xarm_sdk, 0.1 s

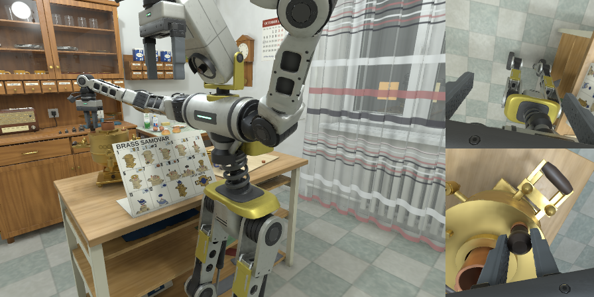R 282 -714 295, 0 0 -100, 61 -79 0, 27. L 307 148 528, 0 0 -100, 0 -100 0, 110. Base. Camera 559 662 524, -59 -76 -27, -79 62 -1
right.set_servo_cartesian([282.3, -714.5, 294.6, 179.9, -0.1, 37.7])
right.set_gripper_position(206)
left.set_servo_cartesian([307.2, 147.8, 528.0, -180.0, 0.0, 0.0])
left.set_gripper_position(850)
base.move(0.0, 0.0, 0.0)

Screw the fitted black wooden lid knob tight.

right.set_servo_cartesian([282.4, -714.5, 293.6, 179.9, -0.1, 10.7])
right.set_gripper_position(121)
left.set_servo_cartesian([307.4, 147.6, 528.0, -180.0, 0.0, 0.0])
base.move(-0.2, 0.0, 0.0)
